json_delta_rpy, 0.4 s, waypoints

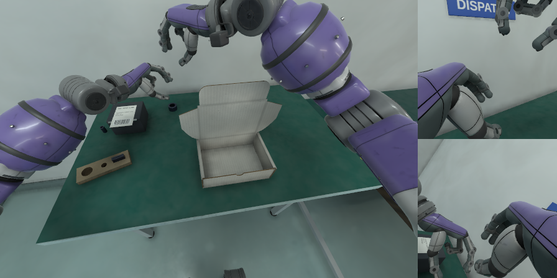R 601 9 300, 39 36 -85, 56 63 53, 35, tips 15 22 124, 24 72 125, 6 72 125, -10 41 66. L 637 55 183, 28 -64 -71, -86 17 -48, 47, tips 15 -16 124, 24 -78 125, 6 -79 125, -10 -40 66. Base. Camera 177 -12 458, 63 -10 -77, -16 -99 0

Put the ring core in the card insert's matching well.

{"right": {"position": {"x": -0.1, "y": 0.3, "z": 0.6}, "grip": 0.37, "thumb": {"thumb_x": 0.1, "thumb_y": -0.1, "thumb_z": 0.0}, "index": {"index_x": 0.0, "index_y": 0.1, "index_z": 0.0}, "middle": {"middle_x": 0.0, "middle_y": 0.6, "middle_z": -0.1}, "ring": {"ring_x": 0.0, "ring_y": 0.2, "ring_z": -0.8}}, "left": {"position": {"x": 10.1, "y": -49.5, "z": -78.2}, "rotation": {"roll": 26.2, "pitch": -0.9, "yaw": -28.0}, "grip": 0.53, "thumb": {"thumb_x": 0.0, "thumb_y": 2.5, "thumb_z": -0.3}, "index": {"index_x": 0.0, "index_y": -1.8, "index_z": -0.3}, "middle": {"middle_x": -0.1, "middle_y": -1.0, "middle_z": 0.5}, "ring": {"ring_x": 0.0, "ring_y": 0.0, "ring_z": 1.1}}}
